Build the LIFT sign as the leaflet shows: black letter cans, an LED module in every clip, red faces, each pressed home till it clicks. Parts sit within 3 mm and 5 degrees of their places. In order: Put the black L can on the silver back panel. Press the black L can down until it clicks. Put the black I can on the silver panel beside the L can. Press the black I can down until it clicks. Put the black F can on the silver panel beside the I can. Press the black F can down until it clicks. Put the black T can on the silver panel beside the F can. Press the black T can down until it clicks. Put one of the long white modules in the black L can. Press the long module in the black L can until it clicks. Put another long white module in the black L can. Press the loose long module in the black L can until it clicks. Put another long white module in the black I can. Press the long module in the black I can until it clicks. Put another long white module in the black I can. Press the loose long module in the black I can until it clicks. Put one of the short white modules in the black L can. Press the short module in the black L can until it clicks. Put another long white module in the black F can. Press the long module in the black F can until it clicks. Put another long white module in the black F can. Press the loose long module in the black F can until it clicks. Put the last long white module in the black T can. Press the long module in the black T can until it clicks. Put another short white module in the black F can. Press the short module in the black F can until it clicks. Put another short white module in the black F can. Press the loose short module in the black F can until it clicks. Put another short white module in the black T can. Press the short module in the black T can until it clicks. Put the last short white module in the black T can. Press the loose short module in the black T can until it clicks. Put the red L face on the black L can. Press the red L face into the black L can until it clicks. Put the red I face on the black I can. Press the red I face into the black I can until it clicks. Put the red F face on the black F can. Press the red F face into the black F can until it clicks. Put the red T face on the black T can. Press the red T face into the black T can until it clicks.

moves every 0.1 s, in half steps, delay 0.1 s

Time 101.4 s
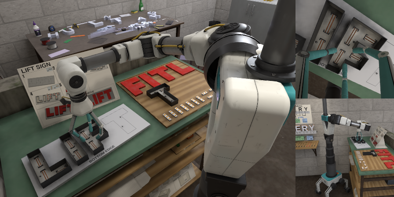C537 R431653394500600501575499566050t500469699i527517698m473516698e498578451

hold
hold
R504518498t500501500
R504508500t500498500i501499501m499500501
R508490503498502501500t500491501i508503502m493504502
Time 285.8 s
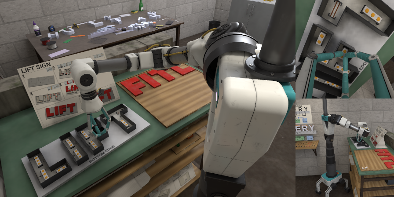C537 R439657401503600497567496426004t500489699i504505698m495505697e510593452

R502500499504504505500
R502502499504496505500
R503502496504496503500
R503500496503502501500
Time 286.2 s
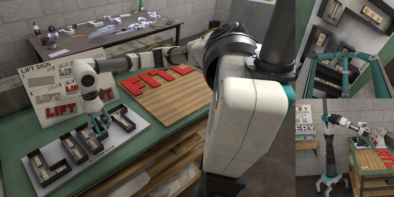C537 R439657401501600499567499425004t500490698i504506698m495506698e511593453

R503500496
R503502496500502500500
hold
hold
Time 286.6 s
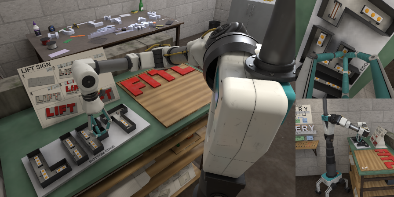C537 R439657401500600499566499424004t500489698i504506698m495506698e511593453

hold
R503498496t500505498i496494497m504495498
R503496496t500502499i501497499m499498499
Rt500498501i506500501m495500501
R501494497t500497501i508502502m493502502
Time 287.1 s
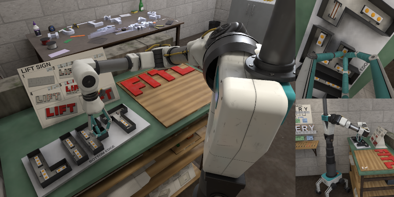C537 R439657401500600499566499425005t500489698i505505698m494505697e511593453

R502490499t500497501i509502502m493502502
R502486499503500501500t500501501i503501502m499500502
R502488499t500504501i501501501m503498501
R500492500t500505500
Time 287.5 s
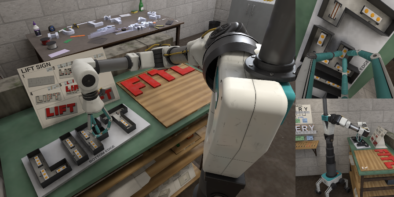C537 R439656401500600500566500425014t500487700i512507700m488506700e511593453

Rt500506499m506497499
R497498499t500506499m506497499
R499500498t500505500
R499502498t500499500i498498499m501499500
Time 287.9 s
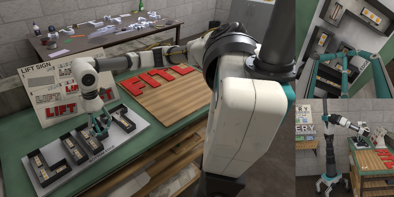C537 R439655401500600500566500425004t500494699i512507700m495504700e511593453

R501506497t500504498i491495497m507496497
R501510497t500504498i492495497m506496497
R503514496t500508497i490494496m510494495
R502516499t500504499i497498499m505496498
